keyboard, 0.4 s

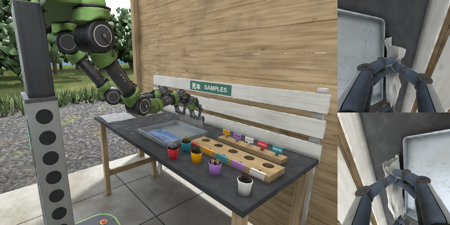R 200 402 1432, 39 87 29, -71 48 -52, 0, tips 0 -5 141, 12 6 144, -12 7 144. L 104 403 1562, 38 88 28, 71 -48 52, 0, tips 0 6 142, 12 -5 144, -12 -5 144. Base. Camera 1320, 0 25 97, 100 1 0

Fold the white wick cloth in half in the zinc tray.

R> a18 f8 s14 L> a18 f8 s13
